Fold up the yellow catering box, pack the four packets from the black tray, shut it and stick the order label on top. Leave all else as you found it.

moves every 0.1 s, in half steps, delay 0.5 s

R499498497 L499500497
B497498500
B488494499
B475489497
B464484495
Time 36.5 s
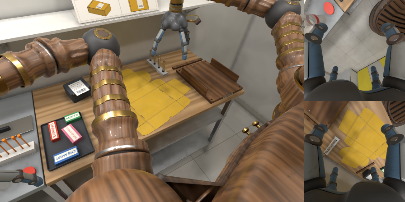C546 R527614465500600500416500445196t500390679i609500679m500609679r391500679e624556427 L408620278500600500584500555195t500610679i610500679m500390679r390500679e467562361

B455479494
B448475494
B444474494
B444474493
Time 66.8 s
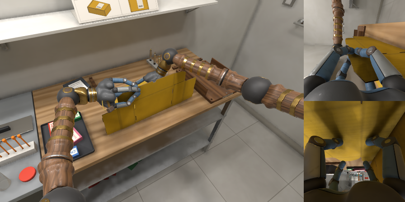C546 R494678431456587478478466409099t500441678i559500678m500560679r440500679e607612382 L487635397589521541518566427003t500512678i512501676m499489678r489500678e455616270

L534514451528502519500t498481487e510540441
L534516451528502519500t498481487r527506480e513540443
L536522452528502519500t498481487e518542443
L535526453528502519500t498481487e523544446
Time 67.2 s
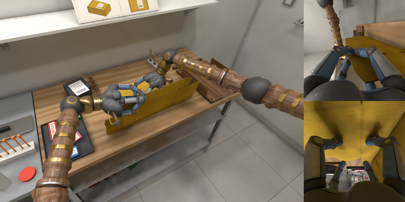C546 R494678431456587478478466409100t500440678i559499678m500560679r440500679e607612382 L494637387586523545509580441003t500512678i512501676m499489678r489500678e453625253

Ri520500503 L533530452526502518500t498481488i482492489e529546447
R506516494t500490503 L532534454526504518500t498481488e533548450
R506506494 L530538457526502518500t498480487e536546452
R509494493t500492502 L529540459525502520500t498480487
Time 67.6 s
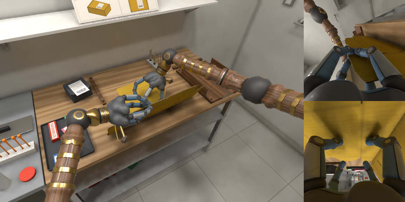C546 R494678431456587478478466409099t500441678i559500678m500560679r440500679e607611382 L501641377582525551497591460003t500512678i512501676m499490678r489500678e456634238

R511474490 L527540463527502521500t498480487i483492489r527507480
R514454488t500500499i506499499m500499499r501500499 L526544464526502518500t498480487
R528432489500496504500t500510498i482500497m500491498r509500498 L524546468525502517500t498480487e549540464
R545422487500490507500t500519496i467500494m500481496r519500496 L521546473524502519500t498480487e545534468
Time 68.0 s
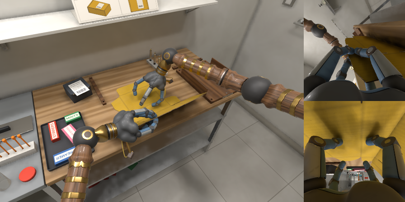C546 R494678431456587478478466409101t500439680i562500680m500560679r440500679e607612382 L507649367579525556483596480003t500512678i512501677m499490678r489500678e463645225

R562418486500486507500t500504499i505500499m500502501r498500501 L516544477522500518500t498480487m500528480e543530475
R573422483499482509500t500498500i511500500 L516544481519500516500t498480487e541528478
R573436476501480510500i510500501m500512502r488500502 L513544482519500516500t498480487e541526482
R568458464501482510500i495500500 L512546484520500517500t498480487e544526485
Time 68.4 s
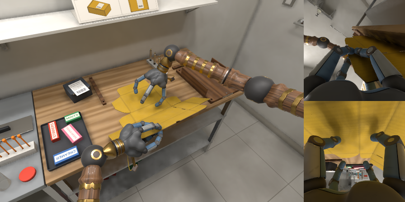C546 R497669429456587477479465409103t500435680i572500680m500558678r442500678e614612384 L512658360576524561470595500003t500512678i512501677m499490678r489500678e475656215

R558484451500484507500i495500500 L511548486522500518500t498480487e544524489
R551508442500484507500i495500500 L510550487522502518500t497480487i484491489e543522491
R546532434501486505500i496500500e553552478 L508550491523502516500t497480487e541522494
R548550431500488504500e553560469 L507550492523500516500t497480488i484491490
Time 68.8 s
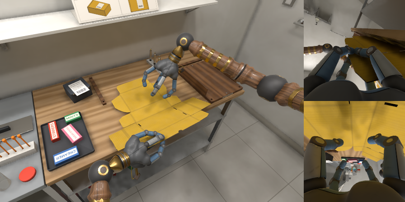C546 R511653425453584474492466406098t500441679i569500679m500558679r442500679e630615388 L515668356573522565459590516003t500512678i512501676m499490678r489500678e486663208

R549564429500488504500e551568461 L505550491520500517500t497480487
R543568435501490503500 L504542493517500515500t497480487
R526544460499494502500 L502524497508500510500t497481487r528508479
R509514485 Lt497481487
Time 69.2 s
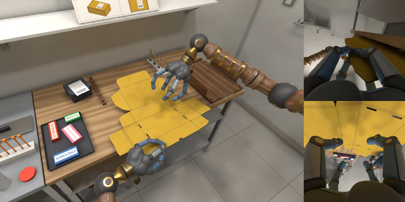C546 R523655411451582470505468405100t500440679i561500679m500560679r440500679e644625385 L517680353570517569448579533003t500512678i512501676m499490678r489500678e497669205

L498502499499500502500t497481487
Lt497481487m501528480
L501498498t497481487
Lt497481487
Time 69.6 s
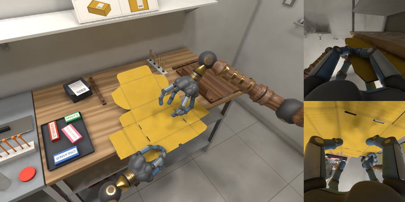C546 R530665401450581468510469405100t500440679i560500679m500560679r440500679e654638377 L518687353569515571442570541003t500512678i512501677m499490678r489500678e504672204

Lt497481487
Rt500505500i495500502m500512501r505500502 Lt497480487i485491490
Lt497480487
Ri495500502m500512501 Lt497480487
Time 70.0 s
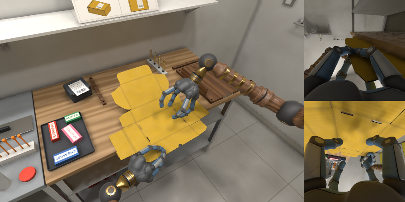C546 R530666401451581467511468406100t500440679i560500679m500560679r440500679e654638377 L517687353569515570442570542003t500512678i512501677m499490678r489500678e504672205

Ri494500501m500512500r505500501 Lt497481487
Ri493500500m500512499r505500501 Lt497481488i485490491r528509479
Ri492500500m500512499r506500501 Lt497480488
Ri492500500m500512499r507500501 Lt497480487
Ri492500499m500512498r508500499 Lt497480487
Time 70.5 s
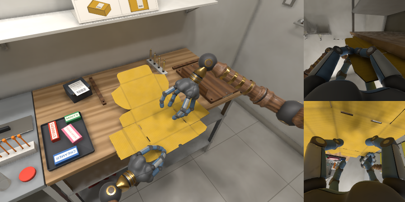C546 R530666401451581467511468406105t500445679i556500681m500569680r444500681e654638377 L517687353569516571442570541003t500512678i512501676m499490678r489500678e504672205

Ri491500499m500512498r508500499 Lt497480487
Ri491500499m500512498r509500499 Lt497480487
Ri492500499m500512497r508500499 Lt497480487
Ri492500499m500512497r508500499 Lt496480487
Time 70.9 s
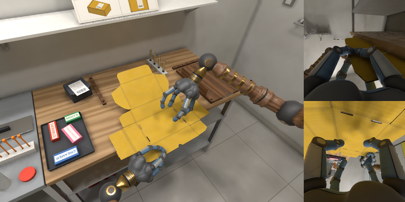C546 R530666401451581467511468406120t500445679i548500681m500584679r451500682e654638377 L517687353569516571442570541003t500512678i512501677m499490678r489500678e504672205

Rm500512496r508500498 Lt496480487
R504512493i497500499m500513495r508500498 Lt496479486i484490490m501530478r530509477
R511536486m500513495 Lt496478485i483490489m501531477r530509476
R513550482502502501500m500513495 Lt496478485
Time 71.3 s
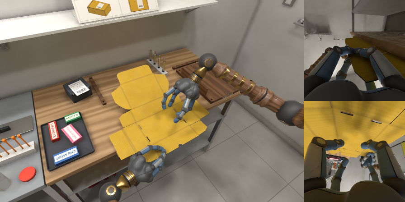C546 R530666401451581467511468406134t500445679i538500680m500599677r460500681e654638377 L517687353569516570442570541003t500512678i512501677m499490678r489500678e504672205

R509548485m500511495r501500500 Lt496479485
R507540488500502500500m500509496 L501498498498500499500t496479485
R505536496m500507497 L499496497495500497500t496479485
R501530498m500505498 L499494497489500496500t496479486
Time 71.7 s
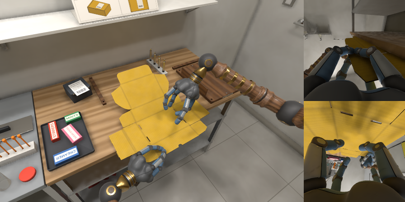C546 R531669399451581467511468406149t500445679i532500679m500614672r469500679e655640375 L517687353569516570442570541003t500512678i512501677m499490678r489500678e504672205

R501520498m500504498 L499492497484502492500t496479486
R501518494t500496502m500504499 L498488499481502489500t496478486i484489490m502531477
R501516494t500493503 L497486501479502488500t496478486
Rt500489504i501498501m500504498 L496484502478500487500t496478485
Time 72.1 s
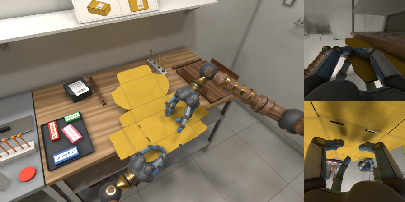C546 R533678397450581468510469405160t500445679i532500679m500625667r470500679e656646370 L517687353569515570443571541003t500512678i512501677m499490678r489500678e503672205

R501516494t500488504i502497502m500505498 L496482502474500485500t496478485r531510476
Rt500485504i503497502 L498482503471500483500t496478485e454478514
Rt500483504i504496502m500504498 L497482505469500482500t496478485e451474515
Rt500481503i506497502m500504497 L496482507469500482500t496478485
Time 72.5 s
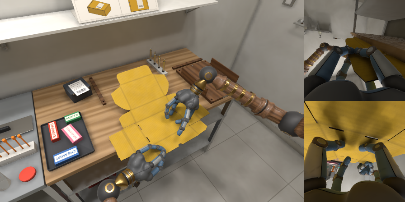C546 R533680398449581470510471405161t500449677i531501678m500630665r470500679e657647369 L517686353572518567449580533003t500512678i512501677m499490678r489500678e498670206

L496480507467500480500t496478485
L496482507467500480500t496478485
L495482509469500482500t496478485
L495484509470500480500t496478485e461474523
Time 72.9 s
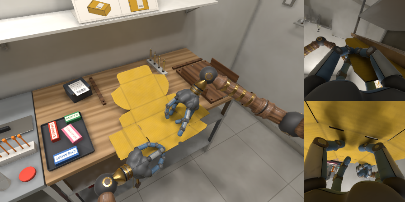C546 R533680398449581471510472404168t500448678i531500679m500636663r470500679e657647369 L516683353574522563460590516003t500512678i512501677m499490678r489500678e490666209

Rt500498500i502503500m500504498 L495486509472500481500t496478485i484488490
Ri503504500 L495488509471500483500t496478485
Rt500497500i504505499 L495488509471500483500t496478485
Rt500493502i505503501 L492488509471500483500t496478485r531511476
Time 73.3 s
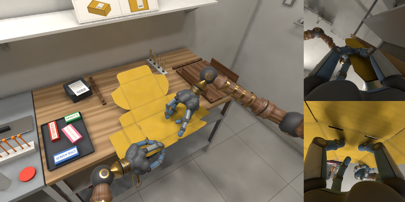C546 R533680397449581471510472404170t500447678i531498679m500636662r470500679e657647369 L515680355578525558474596493002t500512678i512501677m499490677r489500678e482661213

Rt500489503i507500502 L494488510471502483500t496478485m501530478e466474533
Rt500487504i506497503e494496506 L493490512471502483500t496478485e467472536
L493492512471500483500t496478485i484487490e474476536
L494494510472500481500t496478485e478478533
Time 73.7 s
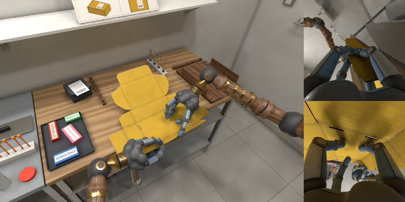C546 R532680398449581471510472405171t500450676i531502677m500640660r470500679e657647369 L514677357581526552489595470002t500512678i512501677m499490677r489500678e475656218

L494496510472502481500t495478485
L493496512471502483500t495478485
Rt500495503i500498502 L492496514471500483500t495478484r531512475
Rt500493503i500497502 L493498512471500483500t495478484
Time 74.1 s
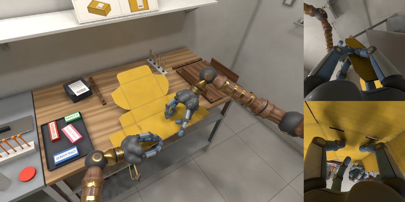C546 R532680398449581471510472405172t500449677i532502678m500641660r470500679e658646370 L512676360585525547500588452002t500512678i512501677m499490677r489500678e470652224

Rt500491504i499495502 L493498512471502483500t495478485
Rt500488504i501494501 L494498510476502486500t495478485e487480534
Rt500486504i503494501 Lt495478485m501529478
Rt500483504i506497501 Lt495478485r531513475
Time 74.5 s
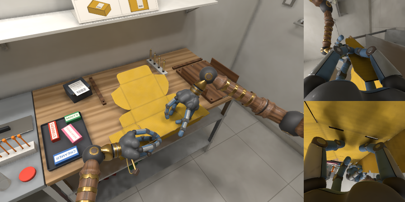C546 R533680398449581471510472405173t500448677i532501678m500641660r470500679e658646370 L511675362588522542512575435002t500512678i513501677m499490677r489500678e466648231

Lt495478485
Lt495478485
Rt500495500i503507500m500497502 Lt495478485i484486489
Rt500494499i505509500m500488508 Lt495478485
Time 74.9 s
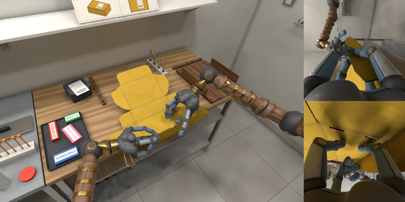C546 R533680398449581471510472404172t500449679i530497679m500641660r470500679e658646370 L509675365590519538520561423002t500512678i513501677m499490677r489500678e464645236

Rt500492498i506509500 Lt495478485
Rt500489500i507506502m500488508 Lt495478485
Rt500486503i508501503m500487507 L501498498t495478485
Rt500488505i505495503m500487507 Lt495478485r531514475
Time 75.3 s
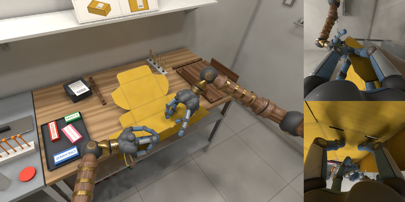C546 R533680398449581471510472404172t500449679i531497678m500640661r470500679e658646370 L509675365590519539520561423002t500512678i513501677m500490677r489500678e464645236

Rt500493505i503491503m500487506 Lt495478485
Rt500496504i501491502m500487505 Lt495478485
Rt500497505i501491502m500487505 Lt495478485
Lt495478485
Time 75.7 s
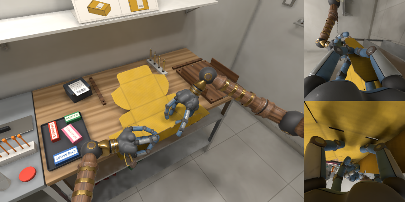C546 R532680397449581470510471405158t500448675i532506677m500626670r470500679e657646370 L509675365590519539520561423002t500512678i513501677m499490677r489500678e464646236

Lt495478485
Lt495478485m501529479
Lt495478485
L501498498t498489493i491496495m500515490r517504489
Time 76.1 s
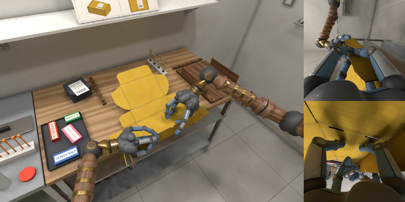C546 R533680398449581471510472405141t500449678i531500679m500610677r470500679e658646370 L509675365590519539520561423002t500512678i513501677m499490677r489500678e464645236

L500496496t500500501i499500500m500501500r501500500
L497494493t500501500i501500500m500499500r499500500
L492492493t500501500i502499500m500498500r498500500
L484484488t500501498i502498499m500498499r499500499
L471470478t500502499i502498499m500498499r498500499
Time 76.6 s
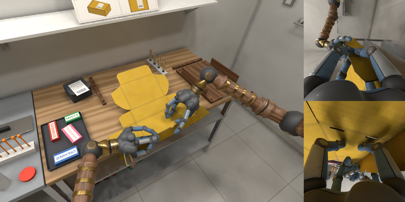C546 R533680398449581471510472404135t500451679i530498679m500605679r470500679e658646370 L509675364590519538520561423003t500513678i513502677m499490678r488500678e464645236

L456456469t500508499i509497500m500490500r492500500e478478478
L443446463t500516500i517496500m500484501r485500501e473470472
L433446472501498503500t500520498i520498501m500479501r481500501e471466478
Rt500494499i502503500m500493501 L424450492503494511500t500521497i518499501m500480501r481500500e468460490
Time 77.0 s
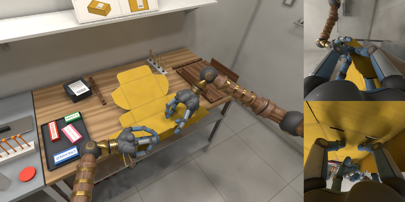C546 R533680398449581471510472404135t500451679i530497679m500605679r470500679e658646370 L507672362590520538519560423009t500516679i517503678m500488678r486500678e464645234

Rt500490498i504506499m499490502 L422460514504492516500t500510500i510500501m500486501r487500500e468456507
Ri506508499 L427470536505490519500t500502501e472456520
Rt500486499i507508500 L440480550505488519500t500497502e476460532
Rt500485503i508504502 L452490560505488519500e484468539
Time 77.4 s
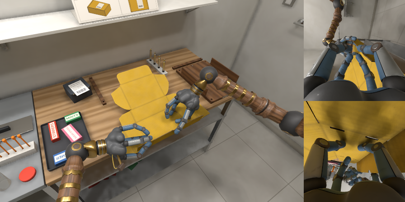C546 R533680398449581472510473404136t500450680i530497679m501606679r470500679e658646370 L496663356590520539520561423038t500531678i530500678m500474678r474500678e458639228

Rt500487505i505498503 L460498567505488519500e487472546
Rt500495505i501492502 L464502572505488519500e491474550
L462506575505488519500e495474555
L462510582503486518500e498476562
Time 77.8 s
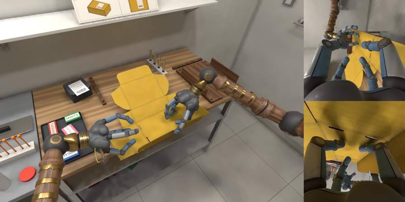C546 R532680397449581470511471405134t500447675i533506677m501600680r470500679e658646370 L478656364582532547516566427060t500541679i540500678m500461679r461500678e452630231

L464514588503486518500e501476568
L467518590505488519500e506478571
L477516570505490515500e507484558
L492510533e507494527
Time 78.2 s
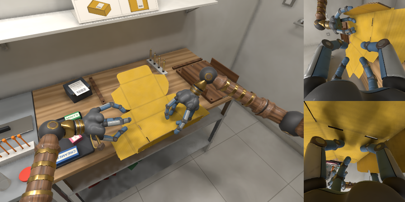C546 R533680397449581471510472405132t500448677i532502678m501599680r470500679e658646370 L470657378575540553513570430060t500540679i540500678m500461679r461500678e450624242

L499502506e503500507
Le502502501
L503500499499498502500
hold
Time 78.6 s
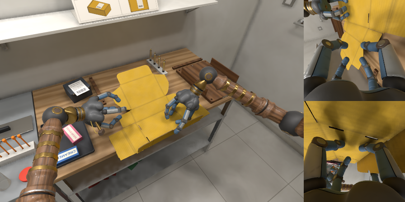C546 R533680398449581471510472405131t500449677i532501678m500599680r470500679e658646370 L462660396566546560509573433060t500540679i540500678m500460679r461500678e450619256

hold
L503500499t500492500i509500501m500497500r491500501
Li513500503r487500503
Li513500503r487500503
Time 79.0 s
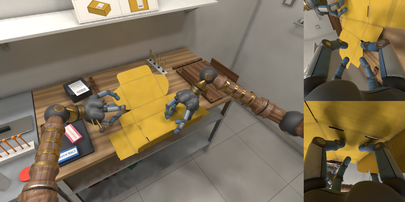C546 R533680397449581471510472405131t500448677i532500678m500599680r470500679e658646370 L461660397564547561510574433060t500540679i540500678m500460679r461500678e450619256

Li513500502r487500502
Li513500502r487500502
Li513500501r487500501
Li513500501r487500501
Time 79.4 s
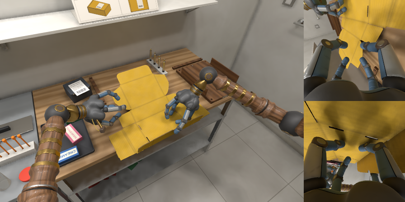C546 R533680397449581471510472405131t500448677i532500678m500599680r470500679e658646370 L462661397564547561510574433056t500534679i546500680m500459679r454500680e450619256

Li511500500r487500500
Li511500499r488500500
Li510500499r489500499
Li509500499r490500499
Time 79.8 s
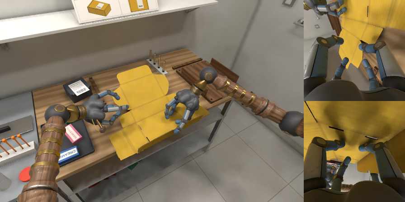C546 R533680398449581471510472405131t500448677i532500678m500599680r470500679e658646370 L462661397564547561510574433055t500532679i562500682m500458679r439500683e450619256

Li509500498r490500498
Rt500496502i501500501m500496500 Li509500498r490500498
Rt500493503i501499502m500493501 Li509500498r491500498
Rt500491504 Li507500498r492500498
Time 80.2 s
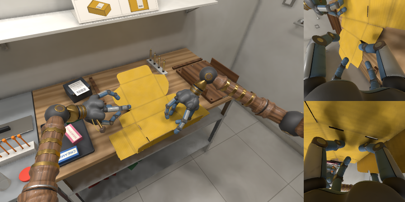C546 R533680398449581471510472405131t500448677i532500678m500599680r470500679e658646370 L462661397564547561510574433055t500532679i575500682m500458679r424500683e450619256

Rt500489504i501498502
Rt500487504i503498502
Rt500485504i504497502
Rt500484503i505498501
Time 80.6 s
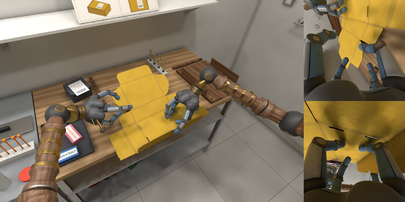C546 R533680398449581471510472405130t500449677i531501678m500598679r470500679e658646370 L462661397564547561510574433055t500532679i585500680m500458679r413500680e450619256

hold
hold
hold
Rt500497500i501501500m499495500
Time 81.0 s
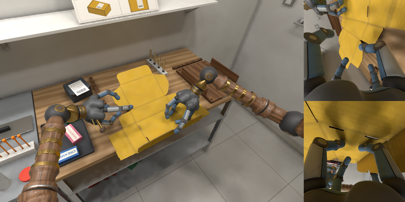C546 R533680397449581471510472404129t500448679i531500679m501597680r470500679e658646370 L462661397564547561510574433055t500532679i589500679m500458679r408500679e450619256

Ri502502500m499486502
Ri502503500
Rt500494501i504502501
Rt500491503i506501502
Rt500488504i507499503
Rt500488504i508498503
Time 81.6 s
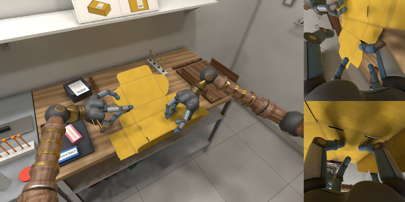C546 R533680398449581471510472404127t500449677i531500678m501595680r470500679e658646370 L462661397564547561510574433055t500532679i589500679m500458679r408500679e450619256

hold
hold
L499506509
L500512516
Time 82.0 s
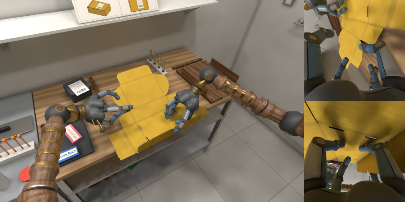C546 R533680397449581471510472405123t500448677i532502678m501590681r470500679e658646370 L462661397564547561510574433055t500532679i589500679m500458679r408500679e450619256

L506512517
L515508518
L535504528501502498500
L559500538502506497500
